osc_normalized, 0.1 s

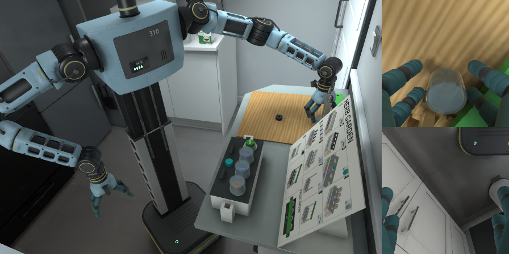R 212 -319 -5, 0 0 -100, 0 100 0, 112, tips 19 -66 131, 19 66 131, -19 66 131, -19 -66 131. L 450 547 43, 0 0 -100, 44 90 0, 49, tips 19 32 131, 19 -33 131, -19 -33 131, -19 33 131. Base. Camera 906 -323 761, -68 38 -62, 57 81 -14

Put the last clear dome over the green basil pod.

[0.000, 0.000, 0.000, 0.000, 0.000, 0.000, -1.00, 0.000, 0.000, 0.000, 0.000, 0.000, 0.000, 0.000, 0.000, 0.000, 0.000, 0.000, 0.000, 0.000, 0.000, 0.000, 0.000, 0.000, 0.000, 0.19, 0.000, -0.019, 0.000, 0.000, 0.015, 0.001, 0.000, 0.014, 0.001, 0.000, -0.014, 0.001, 0.000, 0.000, 0.000]
